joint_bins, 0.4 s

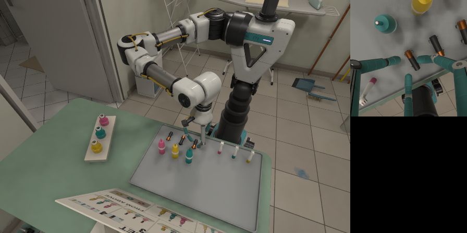R joints 89 38 -88 113 -96 90 35, 439 -68 43, 0 0 -100, -77 -63 0, 36, tips 0 -24 199, 21 12 200, -21 12 199. Torso joints 270. Base. Camera 912 95 704, -60 -35 -72, -51 86 1

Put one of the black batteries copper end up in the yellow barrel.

123 128 125 126 123 124 127 53 128 128 128 128 128 128 128 128 128 128 128 128 128
